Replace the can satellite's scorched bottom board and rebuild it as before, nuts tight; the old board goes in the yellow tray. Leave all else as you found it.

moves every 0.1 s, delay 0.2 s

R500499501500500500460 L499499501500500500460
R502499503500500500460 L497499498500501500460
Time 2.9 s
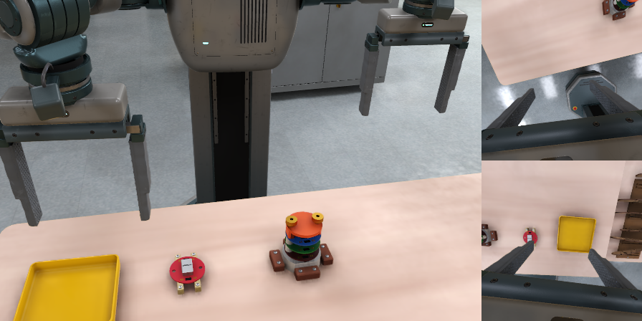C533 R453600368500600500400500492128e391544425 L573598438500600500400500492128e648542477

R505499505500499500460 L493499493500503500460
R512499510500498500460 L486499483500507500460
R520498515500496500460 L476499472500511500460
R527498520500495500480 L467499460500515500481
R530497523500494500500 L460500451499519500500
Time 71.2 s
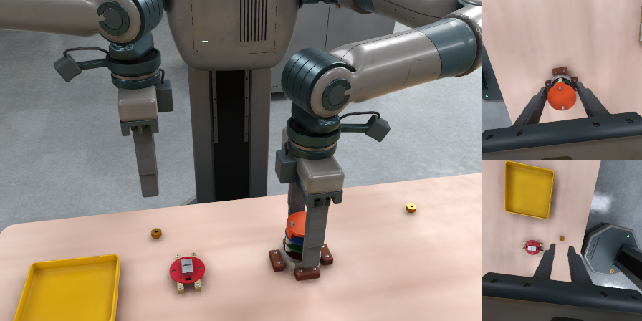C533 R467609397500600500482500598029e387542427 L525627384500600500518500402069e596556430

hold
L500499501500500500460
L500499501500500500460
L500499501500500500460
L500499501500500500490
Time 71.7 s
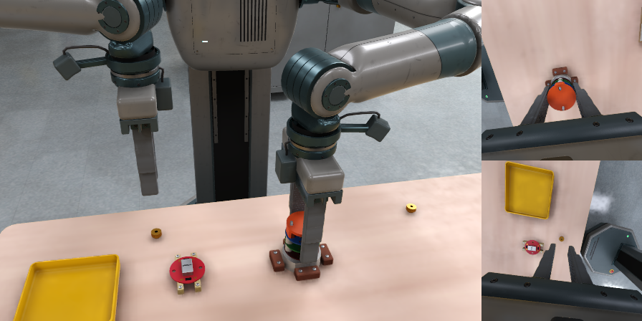C533 R467609397500600500482500598029e387542427 L525627384500600500518500402052e596556430

L500499501500500500490
L500499501500500500490
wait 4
R500499501500500500539 L501494501
L501487501
L500476501
L500467501
L500459501
L501455502
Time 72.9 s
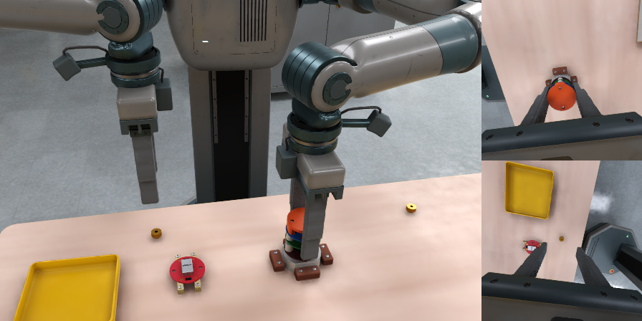C533 R467609397500600501482499598068e387542427 L525624384500600500518500402052e596555430

L504455505
L509460509
L520471519
R502499501 L530481529
R507499500e507497497 L542490539
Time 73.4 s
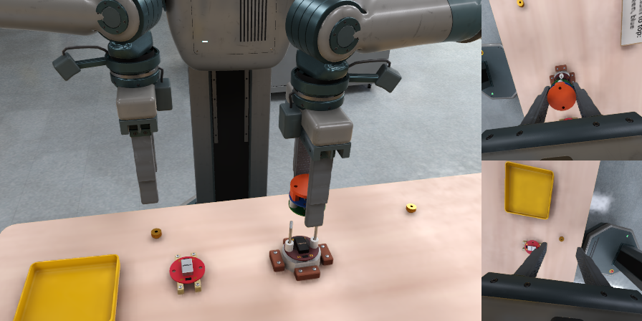C533 R466609397500600501482499598068e387542427 L526609384500600500518500402052e597546431

R515500498 L549495546
R530500495 L554498550e558500536
R544500491 L556499552e559500541
R558500488 L557500553
R566501486 L556500553
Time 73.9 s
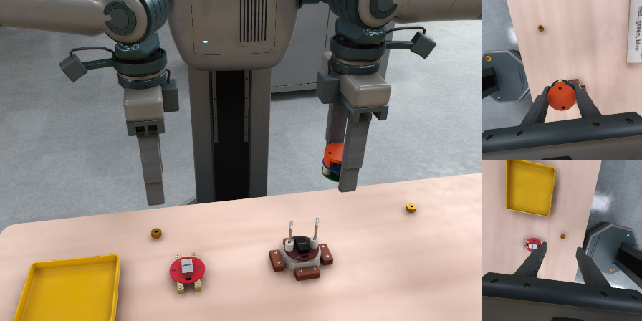C533 R470609396500600501482499598068e391541425 L541604398500600500518500402052e614544441

R571501486 L552500550
R572501486 L546499545
R572501485 L535499535
R571501485 L524499525
R568501485 L513499514
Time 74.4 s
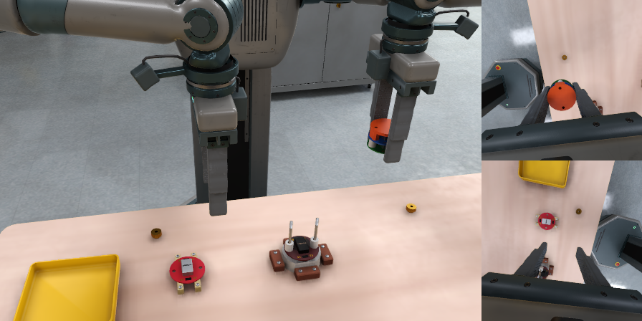C533 R495609391499600501482499598068e414541417 L562604417500600500518500402052e635545459

R562501487 L506499507
R549501490
R535501493
R519500496
hold
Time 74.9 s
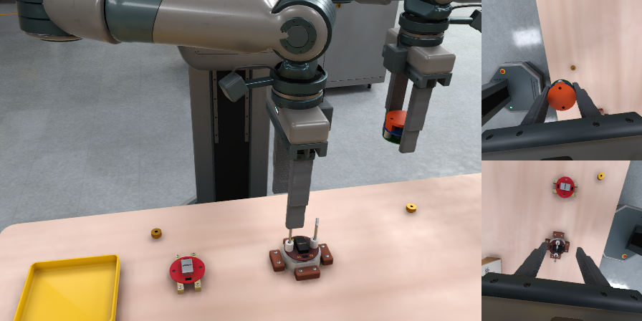C533 R520610385499600501482499598068e441542414 L569604423500600501518501402052e641546465

R502499500
hold
hold
hold
hold
R498499501 L498499501
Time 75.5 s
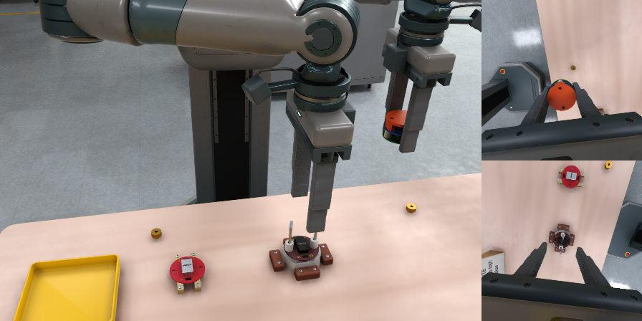C533 R526610384499600501482499598068e446543415 L569604423500600501518501402052e641546465

hold
hold
R498499501
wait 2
R498505501
R498513501
R498526501
R498535501
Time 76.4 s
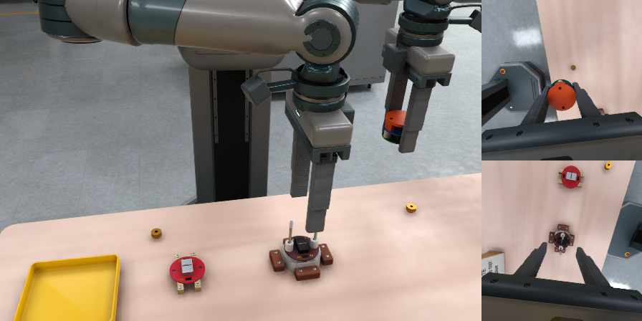C533 R525611384500600500482499598068e446543415 L568604423500600501518501402052e641546465

R498540501
R498538501
R499530501 L498498501
R499521501
R499512501
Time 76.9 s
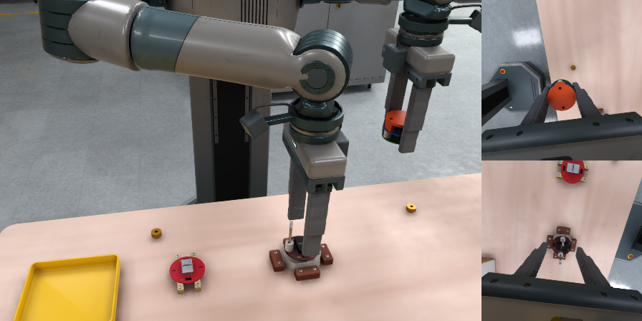C533 R525623384499600501482499598068e446550414 L568604423500600501518501402052e641546465

hold
hold
hold
hold
R499499501499500500460
